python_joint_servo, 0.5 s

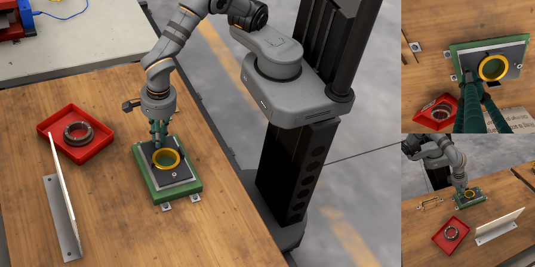R joints 72 -102 45 83 -16 61 159, 480 66 68, -1 0 -100, -57 82 0, 14. Torso joints 783. Base. Camera 820 1041 1209, -30 -61 -73, -92 38 6
arm.servo_j([1.253, -1.777, 0.782, 1.455, -0.287, 1.071, 2.767])
arm.gripper.move(0.014)
torso.move(0.783)
base.move(0.000, 0.000, 0.000)

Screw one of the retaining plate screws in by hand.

arm.servo_j([1.169, -1.702, 0.732, 1.554, -0.277, 1.005, 1.905])
arm.gripper.move(0.020)
